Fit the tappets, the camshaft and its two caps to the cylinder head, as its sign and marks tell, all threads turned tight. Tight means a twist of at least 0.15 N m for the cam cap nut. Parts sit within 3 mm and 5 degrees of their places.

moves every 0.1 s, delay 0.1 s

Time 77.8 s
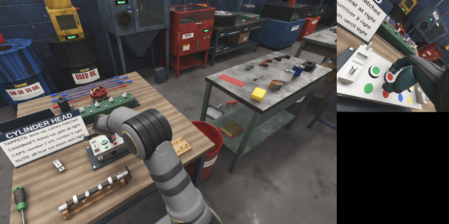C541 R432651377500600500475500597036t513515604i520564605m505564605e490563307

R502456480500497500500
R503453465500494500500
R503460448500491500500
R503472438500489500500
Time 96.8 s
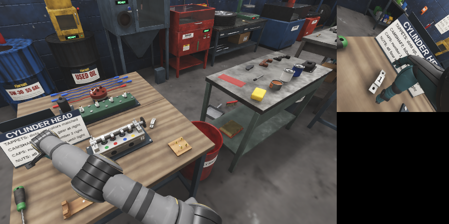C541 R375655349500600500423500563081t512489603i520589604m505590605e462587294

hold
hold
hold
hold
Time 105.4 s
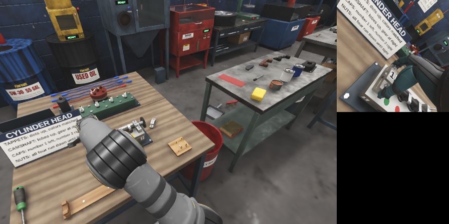C541 R416645366501600501445500583075t513497604i521584605m505584605e478564292

R500500500t500495499i500504499m500505500
Rt500494499
Rm500503500
hold
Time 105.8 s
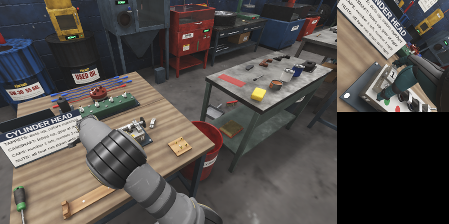C541 R416645366501600500445500583081t512491604i521588604m505589605e478564292

hold
Ri499500500
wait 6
R501492500
R501483501
R501470501
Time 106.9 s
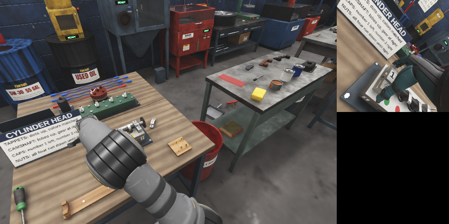C541 R416644366501600500445500583081t512490603i520589604m505589605e478564292

R501461501
R501453500
R501448500
R501450500e509491492
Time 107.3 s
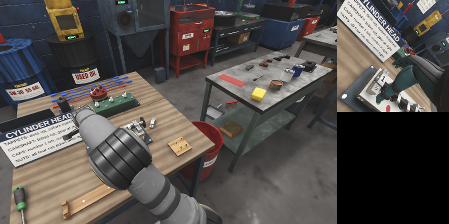C541 R416633366501600500445500583081t512490603i520589604m505589605e481561290

R501457501
R500470501
hold
hold
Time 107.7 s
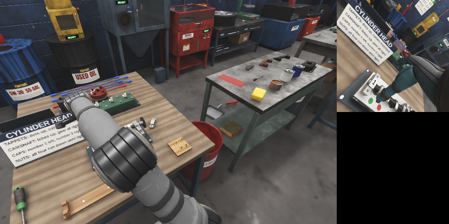C541 R416620366501600500445500583081t512490603i520589604m505589605e484559288

hold
R501499500
hold
B501501500
B507505500
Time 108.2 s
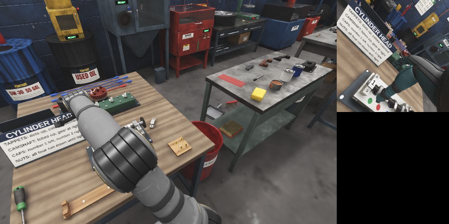C541 R416619366501600500445500583081t512490603i520589604m505589605e484559288

B518514500
B530523500
B540530500
B545533500
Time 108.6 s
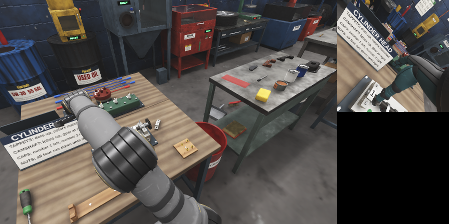C541 R413622370501600500444500583081t512490603i520589604m505589605e483562292

B545533501
B540530501
B531523500
B518514500
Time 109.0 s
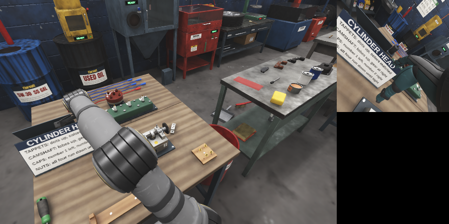C541 R413623370501600500446500584081t512490603i520589604m505589605e483562290

hold
hold
hold
hold
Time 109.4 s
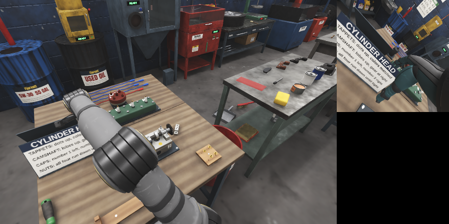C541 R417621369501600500445500584081t512490603i520589604m505589605e485561291

hold
hold
R506488503t500501500i500496501m500498500
R513478506500499500500t500506501i500489501m500492500
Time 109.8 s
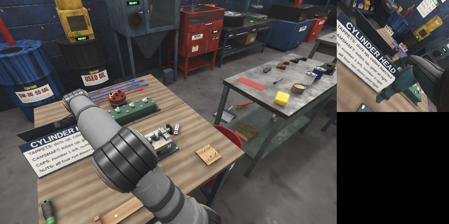C541 R417621369501600500445500584081t512490603i520588604m505589605e485561291

R528479512500495500500t500511501i500485501m500488500
R542490518500489500500t500514501i500488500m500488500
R555502524500485500500t500512500i500489500m500488500
R563509527500484500500t500510500i500489500m500488500
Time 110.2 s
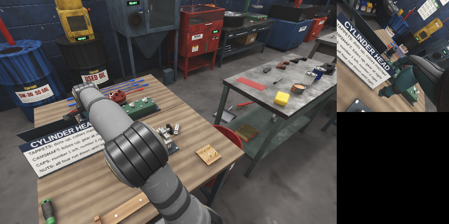C541 R425617373501600500440500580060t513502605i520573605m505576605e489558292

R567512529500484500500t500511500i500495500m500488500
R568513529500483500500t500505500i500495500m500495500
R568513529500483501500t500504500m500496500
R568514529500483501500t500503500
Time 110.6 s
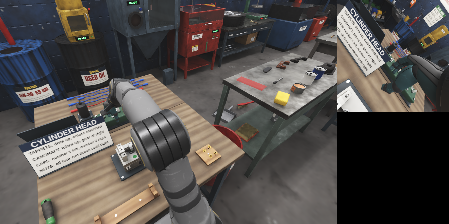C541 R445620381501600500427500568040t513512605i520565605m505565605e499556297

R568514529500483501500i500498500m500497500
R568515529500483500500t501514497i500493498m500492498
R568514529500483500500t500503500i500498500m500498500
R568514529500483500500t500499500i500501500m500502500
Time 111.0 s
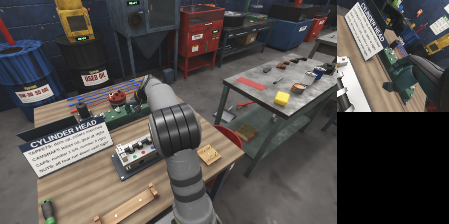C541 R466625390500600500416500554027t513520604i520560605m505560604e505557304

R569515529500483500500e515521537
R568515529500483500500
R568516529500483500500
R567517528500483500500
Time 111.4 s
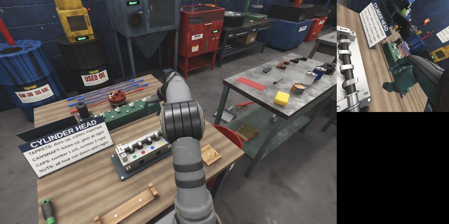C541 R486629399500600500408500538034t513516604i520562605m505563605e510562315

R561525525500485500500
R554534522500487500500
R543547518500490500500
R533555514500493500500
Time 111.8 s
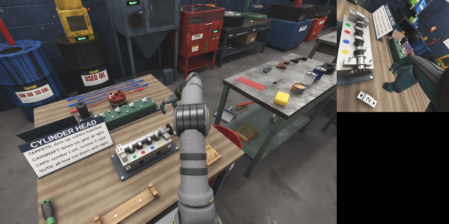C541 R505637407500600500403500523034t513516604i520563605m505563605e517574327

R524555510500495500500
R517548507500496500500
R511538504
R506528502
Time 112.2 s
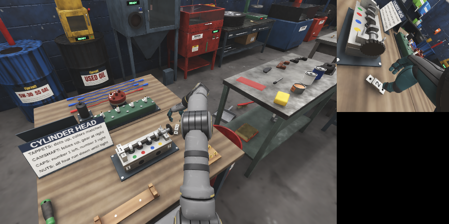C541 R512653410500600499401500517034t513516604i520563605m505563605e523586335

R503517501
hold
hold
hold
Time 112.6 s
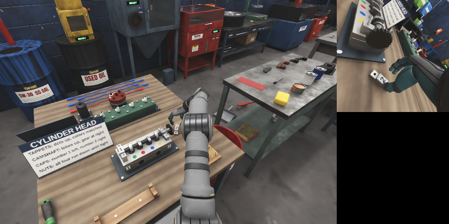C541 R514659411500600499401500516034t513516604i520563605m505563605e524590337

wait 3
R499500500
hold
hold
R499512500
R498523500
R498527500
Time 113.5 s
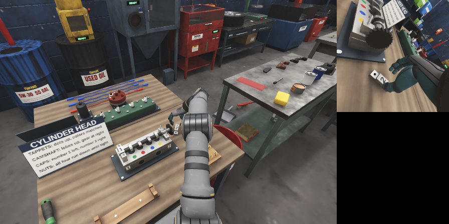C541 R513660411500600499401500516034t513516604i520563605m505563605e524590337

R499524500
R500515500
R500508500
hold
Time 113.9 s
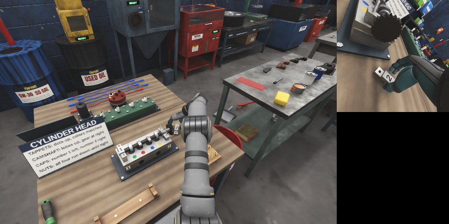C541 R513667411500600499401500516034t513516604i520563605m505563605e524594338

hold
hold
Rt500503500i500498500m500498500
Rt500508500i500492500m500492500
Rt500506500i500494500m500493500
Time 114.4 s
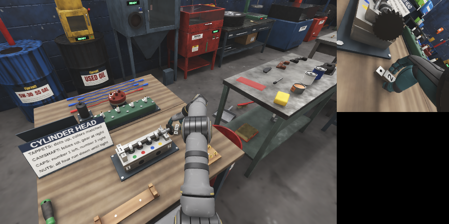C541 R513668411500600499401500516032t513517604i520562605m505562605e524594338

Rt501509498m500497499
Rt500501500m500499500
Rt500503500i500496500m500496500
Rm500497501
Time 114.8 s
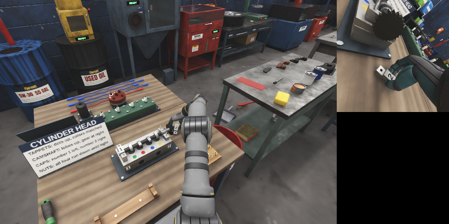C541 R513668411500600499401500516020t513524604i520556605m505557605e524594338

Rt500503500i500496500m500496500
Rt500507498i500497499m500497499
Rt502520493i499491497m500492496
Rt504530486i498486494m499487493
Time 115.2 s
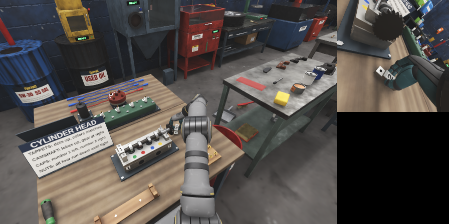C541 R513668411500600499401500516017t513525604i520554605m505554605e524594338

Rt504530486i498485494m499487493
R500498500t504530486i498484494m499485493
R500489500
R500477500m499486494
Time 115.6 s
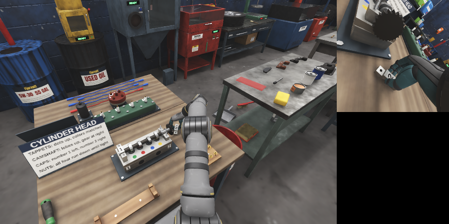C541 R513668411500600499401500516014t513527604i521553605m506553604e524594338

R499463499500502500500i497485495
R498453497500505500500t503528487i497486495m499487494e492470488
R496446495500512500500t503526488i497487495
R495444493500519500500t503524490i497488495m499489495
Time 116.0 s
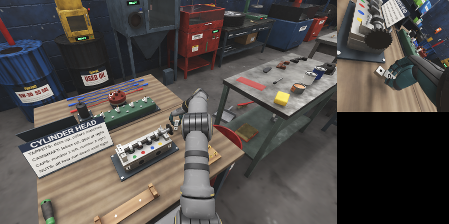C541 R513657410500600500402500519014t513527604i521553605m506553605e524589336

R494443492500524500500t503522491i497488496
R493445491500526500500i498489496m499490496
R493453490500527500500
R493464489500527500500
